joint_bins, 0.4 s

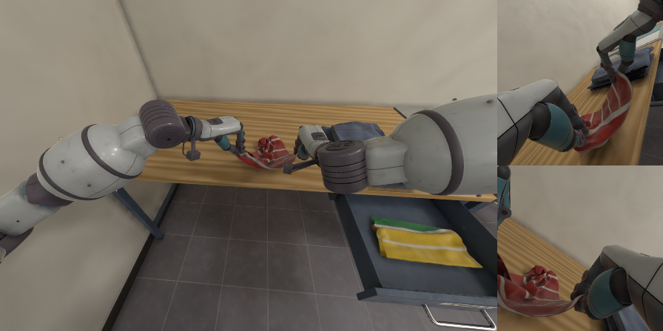R joints -36 131 53 137 17 -75 109, 679 -130 959, 46 0 -89, 89 2 46, 0, tips 19 53 153, 32 63 155, 7 62 153. L joints 77 53 -44 128 55 -54 20, 670 82 967, 27 -26 -93, -66 65 -38, 0, tips 19 -52 154, 29 -64 155, 5 -64 155. Torso joints 377. Base. Head 5 45. Camera 235 7 1329, 70 6 -71, 9 -100 0

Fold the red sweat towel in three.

132 127 130 128 137 132 125 0 128 128 128 128 128 128 128 128 128 128 128 131 127 129 127 135 0 128 128 128 128 128 128 128 128 128 128 128 128 128 128 128
